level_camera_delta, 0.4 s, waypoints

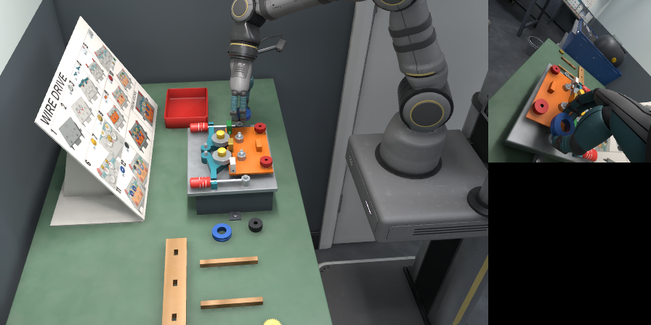R -4 635 904, 0 100 0, -26 0 -97, 33, tips 12 16 104, 21 61 105, 5 62 105. Base. Camera 1583, 0 66 76, 100 0 0

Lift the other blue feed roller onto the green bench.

R512574575500578500485t502521495i498490498m500491497 B500500500
